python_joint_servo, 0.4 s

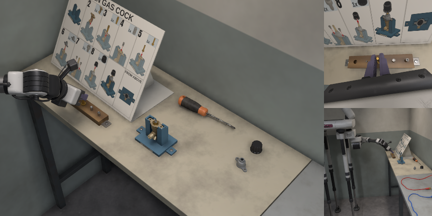R joints -92 89 92 135 -50 -64 118, 703 169 55, 68 12 -72, 17 -98 0, 9. Torso joints 552. Base. Camera 106 -751 1025, 52 50 -69, 69 -72 -1
arm.servo_j([-1.604, 1.556, 1.613, 2.350, -0.876, -1.124, 2.060])
arm.gripper.move(0.009)
torso.move(0.552)
base.move(0.000, 0.000, 0.000)

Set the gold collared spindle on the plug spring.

arm.gripper.move(0.006)
